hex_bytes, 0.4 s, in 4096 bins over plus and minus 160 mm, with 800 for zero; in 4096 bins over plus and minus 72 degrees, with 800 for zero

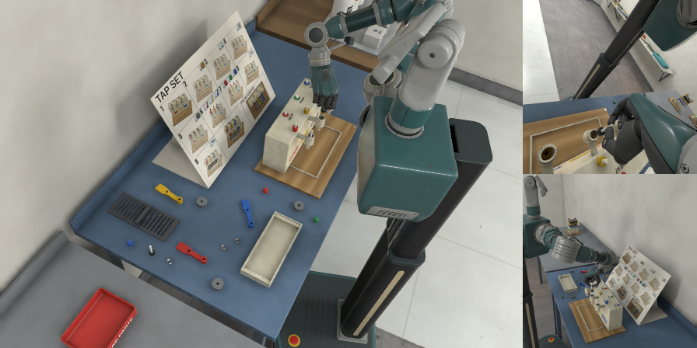R 269 1015 1029, 1 100 -1, 31 -1 -95, 0, tips 17 37 106, 19 54 108, 6 44 67, -9 41 59, -21 40 54. Base. Camera 2042, 5 80 59, 100 -7 0

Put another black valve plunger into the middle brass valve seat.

8037FC83A800800800FF7800800800800800800800800800800800800800800800800800800
